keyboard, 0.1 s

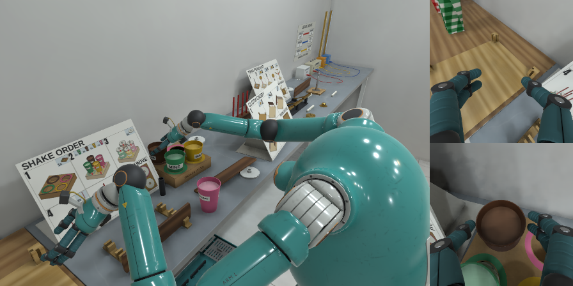R -240 607 1087, -71 66 24, 30 -1 95, 91, tips 0 -55 146, 12 53 147, -12 54 147. L -367 519 474, -76 61 -20, -26 -1 97, 69, tips 0 44 146, 12 -42 147, -12 -42 147. Base. Camera 722, 0 48 88, 100 0 0

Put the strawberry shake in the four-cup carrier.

R> d7 r14 s5 q1 z5 thumb 0 -3 0 index 0 3 0 middle 0 2 0
